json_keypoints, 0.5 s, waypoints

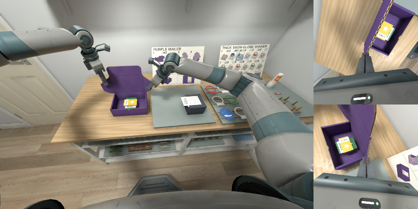R 682 -11 935, 37 43 -82, 84 -54 9, 2. L 686 256 985, 10 0 -99, -85 -52 -9, 2. Base. Head -6 49. Camera 133 -8 1388, 65 -6 -75, -10 -100 0
{"right": {"points": [637.9, -63.0, 1033.7, 672.5, -5.2, 933.8, 691.0, -17.2, 935.7]}, "left": {"points": [673.4, 256.6, 1104.5, 676.5, 250.5, 984.2, 695.1, 261.9, 986.1]}, "base": [0.0, 0.0, 0.000], "head": [-0.098, 0.851]}

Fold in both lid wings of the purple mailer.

{"right": {"points": [562.8, 15.8, 997.5, 652.3, 32.1, 918.6, 654.3, 12.2, 919.3]}, "left": {"points": [611.0, 235.1, 1083.8, 647.6, 224.2, 969.6, 649.9, 244.1, 970.3]}, "head": [-0.095, 0.850]}
